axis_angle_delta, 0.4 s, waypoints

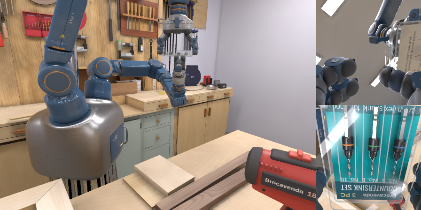R 437 -55 433, 1 1 -100, 100 -4 1, 106, tips 0 -62 116, 15 66 117, -15 66 117. L 447 87 393, -1 -35 94, -3 -94 -35, 25, tips 0 25 107, 15 -23 109, -15 -23 109. Camera 456 -774 403, -11 96 -25, 99 12 2

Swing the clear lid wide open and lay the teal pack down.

right position: 0.0 0.0 0.0; rotation: 0.99 -0.16 0.05 0.1; gripper: 9.1; thumb: 0.0 2.1 0.2; index: 0.0 -1.7 0.3; middle: 0.0 -1.7 0.4
left position: -0.3 -3.6 0.7; rotation: -0.99 0.13 -0.01 2.8; gripper: 2.5; thumb: 0.0 0.0 0.0; index: 0.0 0.0 0.0; middle: 0.0 0.0 0.0
